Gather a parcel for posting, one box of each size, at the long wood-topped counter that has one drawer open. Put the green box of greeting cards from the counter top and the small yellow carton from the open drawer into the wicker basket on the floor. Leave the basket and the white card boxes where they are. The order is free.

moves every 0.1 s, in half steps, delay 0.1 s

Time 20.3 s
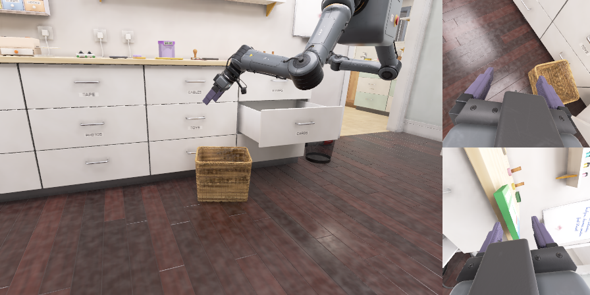C518 R645500752465502594503400503064e730510641 L485548564441577523535500594094e565509480

R485518533507494493500
R485506535
R487502531500500498500
R492500519
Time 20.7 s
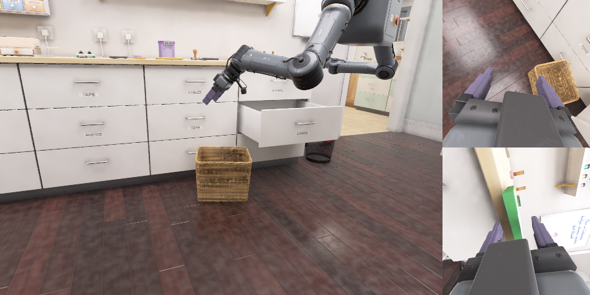C518 R642502759463500593500400500064e727510646 L485548565441577523535500594094e565509480

R499500506500500500500
hold
R502500498500500500460
R500500500500500500460
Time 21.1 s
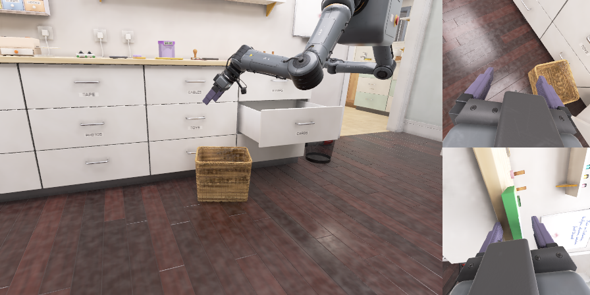C518 R642502760462500593500400500064e727510647 L485548564441577523535500594094e565509480

R498500502500500500460
hold
hold
R502500498500500500460
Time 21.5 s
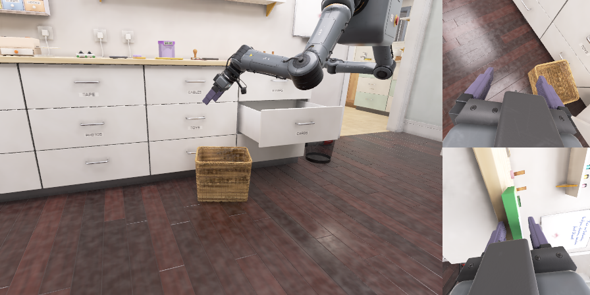C518 R641502760462500593500400500036e726510647 L485548565441577523535500594094e565509480

R500500498500500500465
R500500500
hold
hold
